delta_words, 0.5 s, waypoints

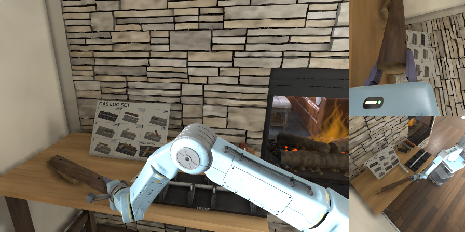R -264 519 749, -64 3 76, -3 -100 1, 47. Base. Camera 615, -1 33 94, 100 2 0

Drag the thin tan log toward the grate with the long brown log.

R right 164 up 3 near 109 tipaway 1 cw 5 tipleft 1 close 10 B500500500
